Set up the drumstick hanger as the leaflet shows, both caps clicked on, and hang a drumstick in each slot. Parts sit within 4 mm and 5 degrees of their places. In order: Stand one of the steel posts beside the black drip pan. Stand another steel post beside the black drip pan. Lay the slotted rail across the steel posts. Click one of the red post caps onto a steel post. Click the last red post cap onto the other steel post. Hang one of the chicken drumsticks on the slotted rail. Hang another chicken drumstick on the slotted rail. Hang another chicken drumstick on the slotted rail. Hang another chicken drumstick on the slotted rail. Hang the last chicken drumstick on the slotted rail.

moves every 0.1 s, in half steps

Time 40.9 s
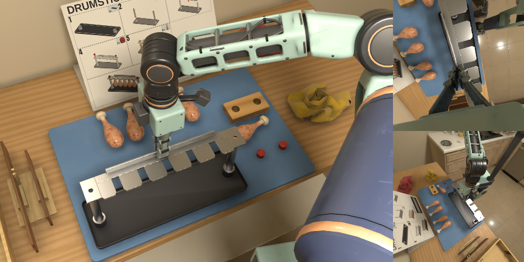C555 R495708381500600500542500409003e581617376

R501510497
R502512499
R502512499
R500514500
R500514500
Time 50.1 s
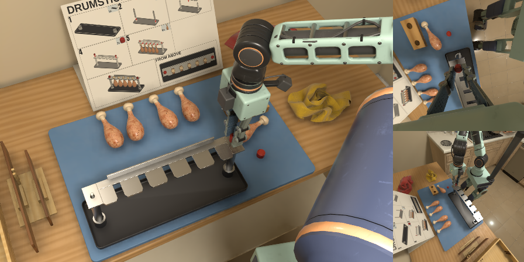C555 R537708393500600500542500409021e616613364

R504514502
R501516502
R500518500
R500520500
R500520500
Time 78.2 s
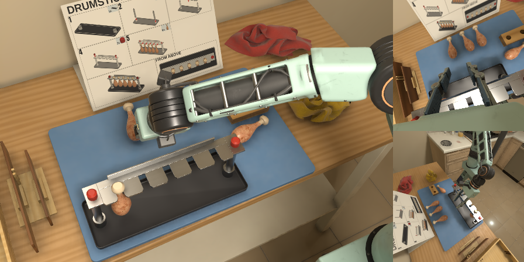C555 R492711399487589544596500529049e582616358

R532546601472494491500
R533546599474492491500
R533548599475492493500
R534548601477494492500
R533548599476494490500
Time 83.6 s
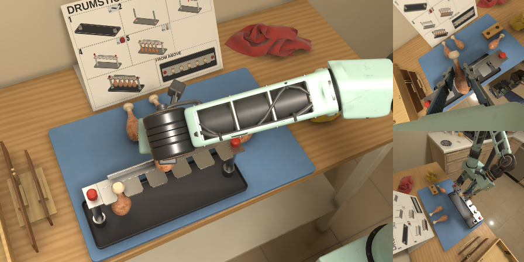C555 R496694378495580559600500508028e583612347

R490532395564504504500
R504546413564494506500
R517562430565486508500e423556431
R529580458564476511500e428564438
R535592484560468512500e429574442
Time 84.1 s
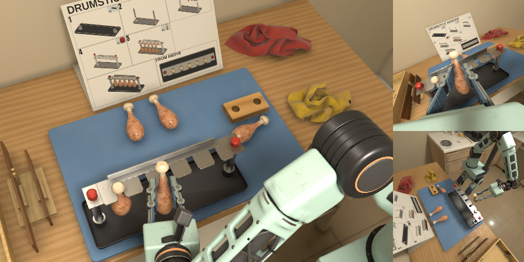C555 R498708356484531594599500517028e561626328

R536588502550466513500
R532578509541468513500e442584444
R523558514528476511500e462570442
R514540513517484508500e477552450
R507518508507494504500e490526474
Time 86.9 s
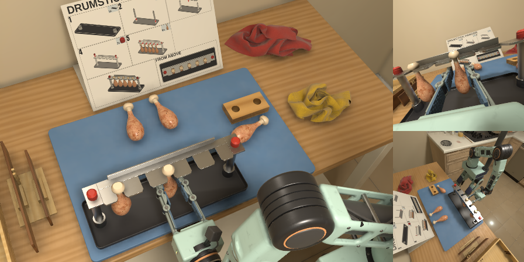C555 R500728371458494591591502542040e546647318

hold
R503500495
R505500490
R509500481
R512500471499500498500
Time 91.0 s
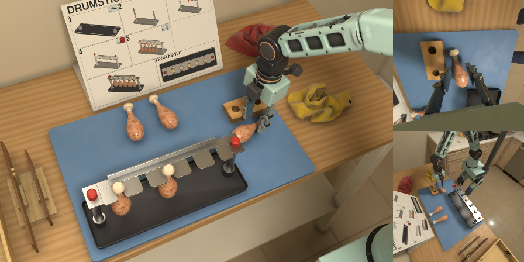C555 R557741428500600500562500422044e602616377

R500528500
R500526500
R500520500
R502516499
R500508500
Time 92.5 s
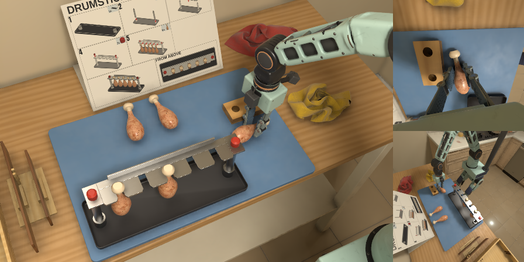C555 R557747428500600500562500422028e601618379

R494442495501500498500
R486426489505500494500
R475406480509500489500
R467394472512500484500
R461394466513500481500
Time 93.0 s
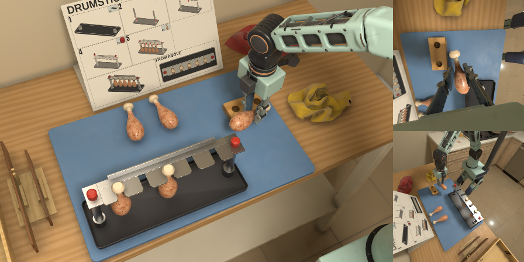C555 R552725424508599507562500422028e601611367

R455396461517502478500
R454400457518500476500
R453404453519498473500
R454416443523494470500
R456434429528488467500
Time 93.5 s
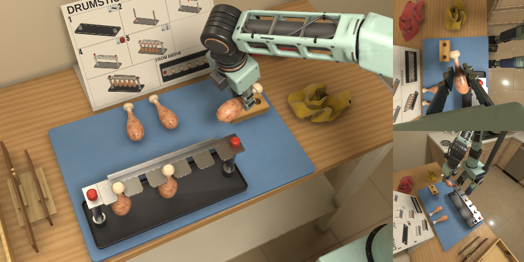C555 R540698412529592525564500423028e594609355

R462458413534478461500
R466476398541472457500
R468494384550466456500
R472506383554462457500
R479520394554456463500
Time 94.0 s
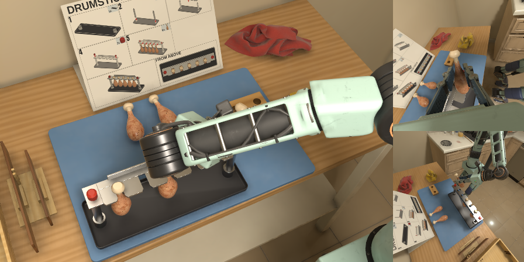C555 R530692384546557568583501444028e577614341

R486534410550452473500
R498554430546444480500
R504572451542440488500
R511588474536432494500
R515596494531430499500
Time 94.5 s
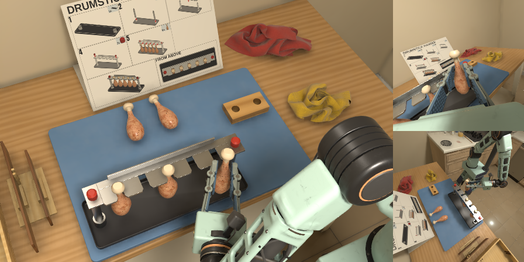C555 R529708367504513599600501496028e563624325

R517590509526436503500
R513578515520446505500e441582442
R509556518514460504500e459572437
R507536517509474504500e474556447
R503518512502488501500e490528472
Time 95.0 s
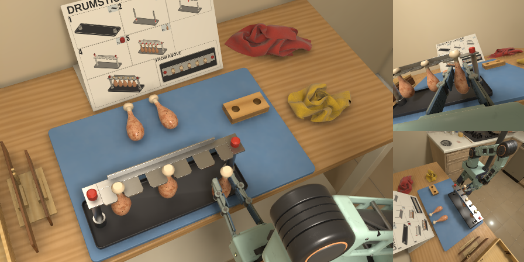C555 R533727370459494591591500541028e550644310

Re502504491
hold
hold
hold
hold
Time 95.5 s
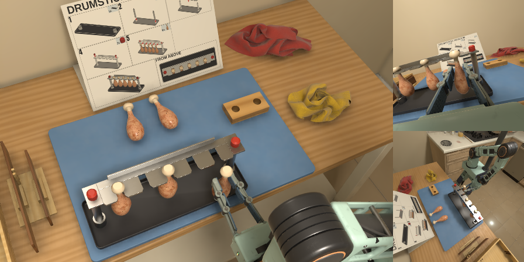C555 R533727371458494590591500542028e550644309

hold
R497500511
R492500521502500499500
R486500531
R484500536
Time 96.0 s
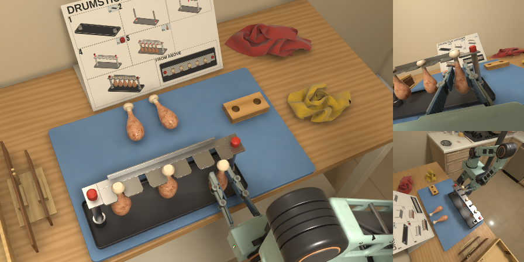C555 R530727376458493590591499542028e549645311

R484500538
R484500536
R486502529499500498500
R491504519
R495504510
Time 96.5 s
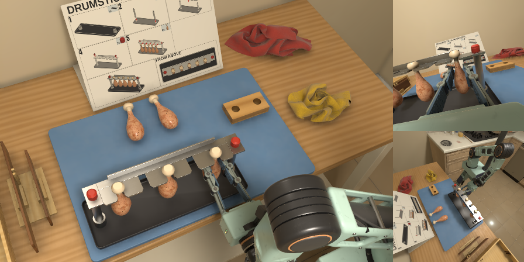C555 R527728384458494591591499542028e548645316

R497504505
hold
hold
R500502500500498500513
hold
R500500500500500500500
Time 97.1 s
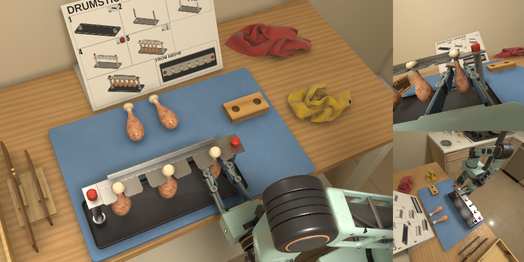C555 R527729384457494590590499543037e547645316

hold
R501500498
R504500493
R507500488
R510500478
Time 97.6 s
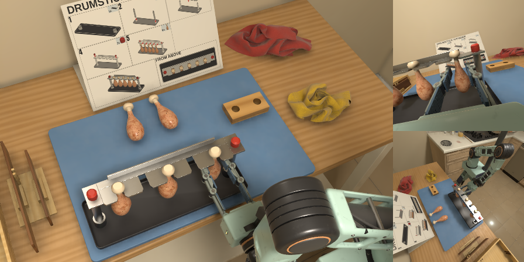C555 R527728382457494590590499543041e548645316

R514500469
R514494456500504500500
R509484452499508502508
R496468451499514502500
R480454454498522499500
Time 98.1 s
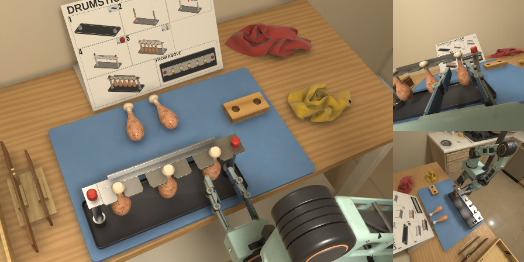C555 R530726372461494592592500539045e552641310

R461440466491532496500
R442432481482540497500
R428434504472542498500
R421442523462538497500
R420456548449528496500
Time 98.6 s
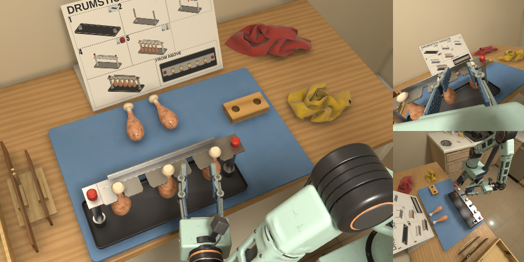C555 R514708368498516599600500502049e562626320

R420472567439516499500
R426488582434500501500
R437502589432488501500
R450516594436480502500
R462530597440476501500
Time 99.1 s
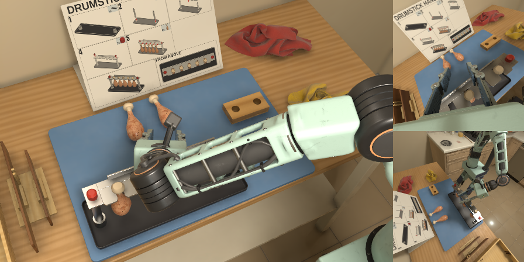C555 R496706390500569572600499501049e574617341

R475544601445472497500
R491554603453468495500
R499562604456468492500
R502568606457468490500
R502570606459468489500
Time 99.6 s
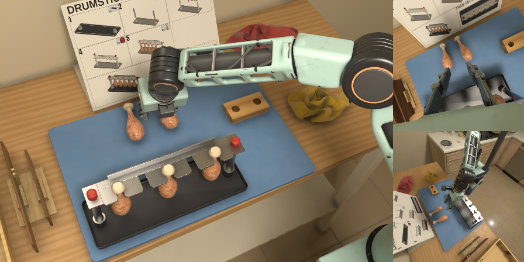C555 R492719417491594532596499528049e577624369

R502566599463468488500
R501558589467470487500
R499548573473476487500
R499534554483484491500
R500522535488490495500
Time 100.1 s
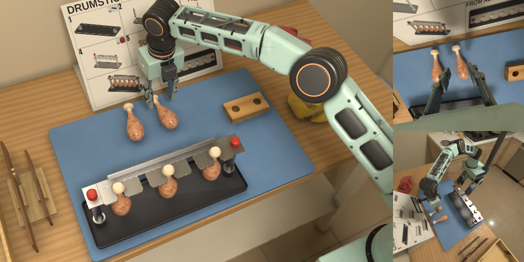C555 R492733439499600502587500550049e568655391

R499508517495494497500
hold
R498500501
R501500502
hold
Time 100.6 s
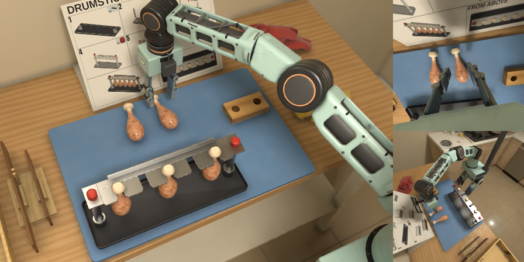C555 R492735441500600500585500552049e565662392

hold
hold
R501516502
R501534502
R501548502
R499550502
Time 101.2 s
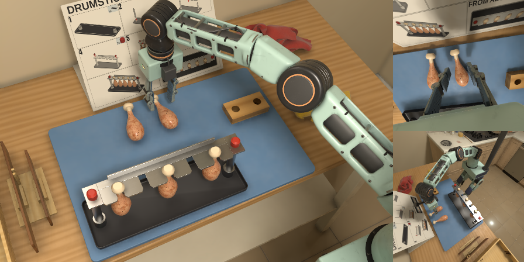C555 R492741442500600500585500552049e565664393

R501544502
R501532502
R500518500
hold
hold
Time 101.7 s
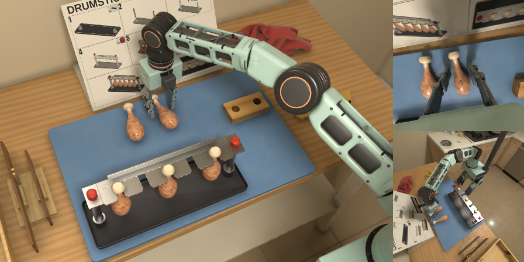C555 R492748442500600500585500552049e565666393

R500498500500500500476
hold
hold
hold
hold
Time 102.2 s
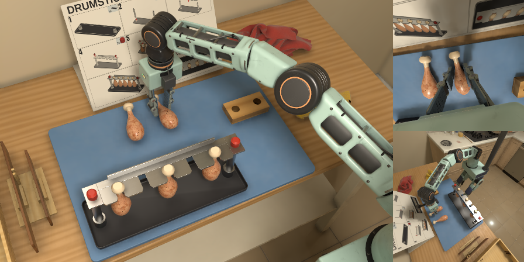C555 R492748442500600500585500552028e565666393

hold
hold
hold
R500484500
R499468498
R499448490502504501500
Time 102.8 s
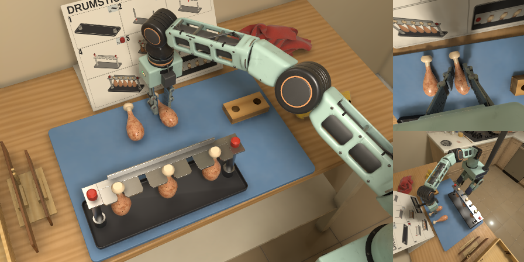C555 R492745442500600500585500552027e565665393

R501436477505508503500
R503420462507512504500
R503412447507516504500
R503414432510522505500
R502420422514526504500
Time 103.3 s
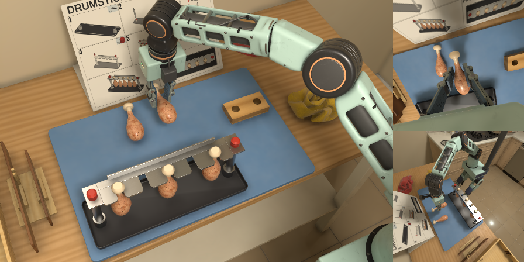C555 R493724430496600508591500540027e573641386

R504418413516530506500
R501422412516530504500
R502424414513528502500
R501424412515528502500
R503432410521528502500
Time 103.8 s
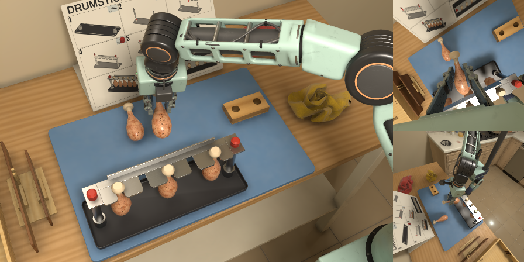C555 R493703407496597524599500514027e579621365

R504442401530528502500
R504460394540524501500
R506476392549522498500
R508496391559518495500
R510512391565514493500
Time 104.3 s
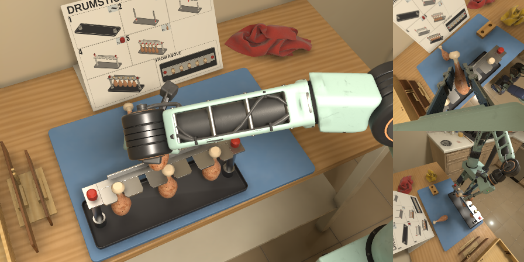C555 R495694379505579561600500493027e576615341

R520528398569506494500
R532540418567496495500
R546554445562482498500e458538435
R558570464560472499500
R565582493553462503500
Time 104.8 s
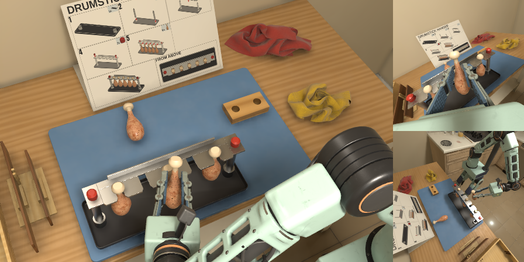C555 R505706359497528596600501502027e563625321

R564586512545456505500
R555576525535460506500
R545566526527464507500
R531548522516474506500
R522532517509482504500
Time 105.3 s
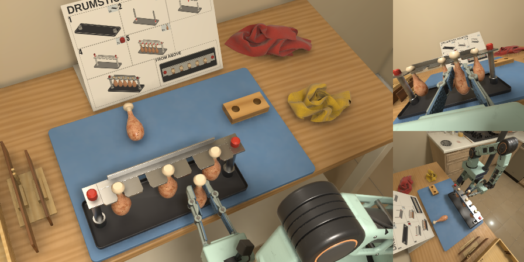C555 R518724363463497593593500537027e552641310

R512518511
R504506505500498500500
hold
hold
R499500498500502500500
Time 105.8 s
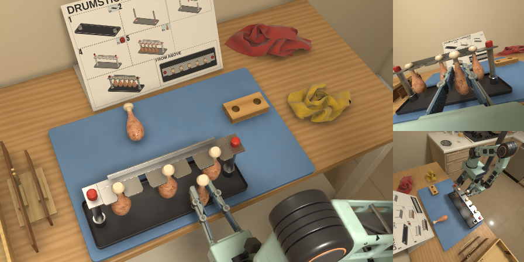C555 R520727365457494590590500543027e550644309

hold
hold
hold
R496498509
R491498519
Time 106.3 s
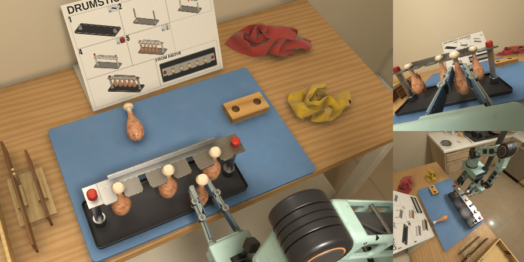C555 R519727366458494591591500542027e550644310

R486498529
R485500534
R484500536
R485500534
R488502529
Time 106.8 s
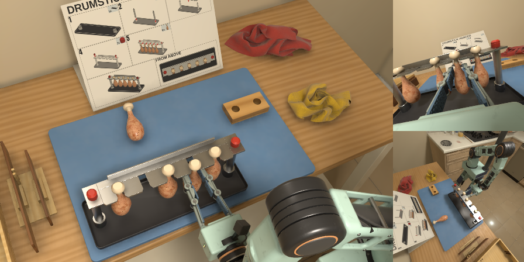C555 R515727375458494591591500542027e549644315

R491504519
R495504512
hold
R500502500
hold
hold
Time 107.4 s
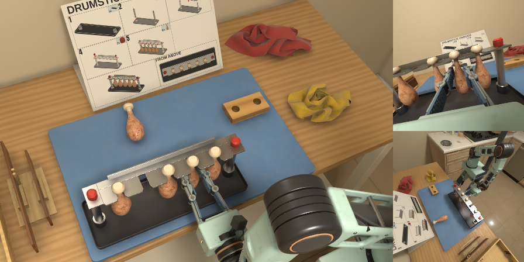C555 R514728377458494591591500542027e548645316

R499502498500500500514
hold
hold
hold
R501500498
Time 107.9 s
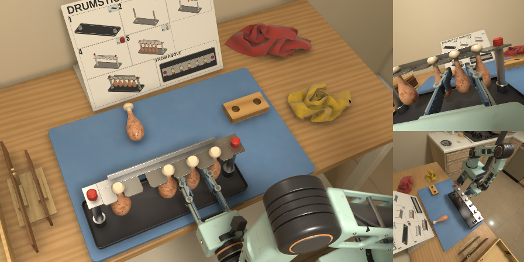C555 R514728377458494591591500542041e548645316

R504500491
R509500481
R515498473
R514496463498502499500
R509492452493506498500
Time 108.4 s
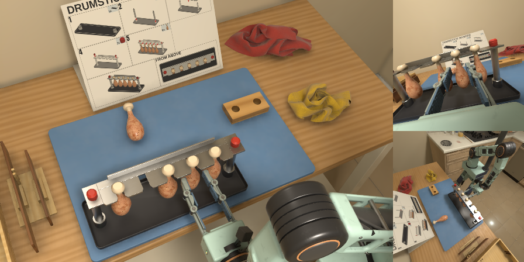C555 R517728370459495591591500541041e549644313

R496482445486516496508
R483470441477526492500
R463456446466532489500
R441442457452536487500
R428432473440536488500
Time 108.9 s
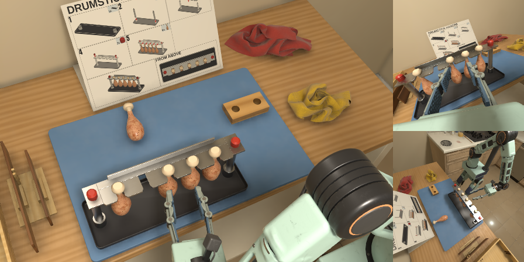C555 R507716356486528595599500514049e560628317

R421430492433532493500
R424428518428524496500
R438434543427514499500
R463442567427500499500
R487452583429486498500
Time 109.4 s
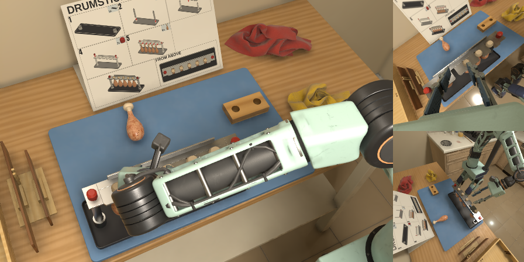C555 R492699365501582557600498501049e572617337

R514458596430474497500
R538468599436466496500
R550474592444460494500
R556482575455460490500
R547490553468468491500
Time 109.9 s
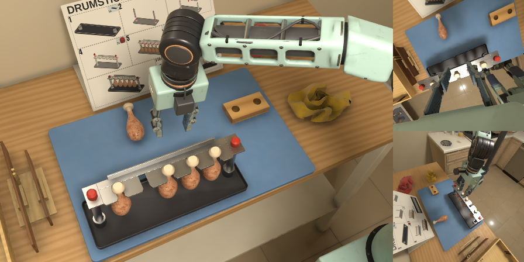C555 R503691388497600508594501533049e589612358

R538494537479474492500
R523498522488484493500
R509500508
hold
hold
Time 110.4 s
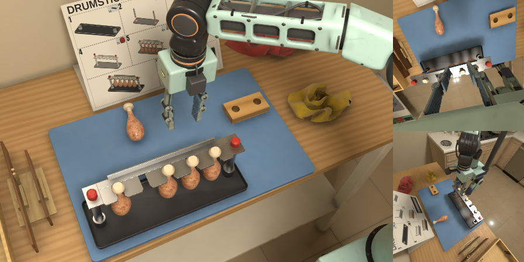C555 R507690392500600500591500542049e590614364

B500502500
B500508500
R500500500 B500516500
B500523500
B500528500
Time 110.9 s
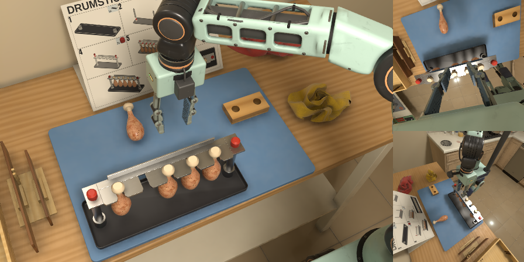C555 R500690389500600500591500542049e585614362

B501531500
B501531500
B500529500
B500525500
B500518500
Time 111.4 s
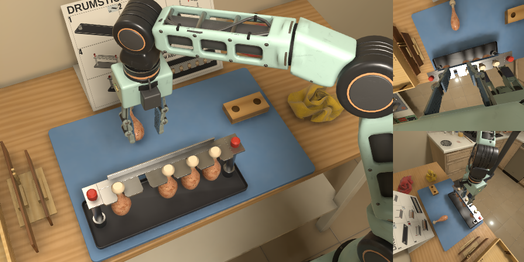C555 R486690382500600500591500542049e570614355

B500510500
hold
hold
hold
hold
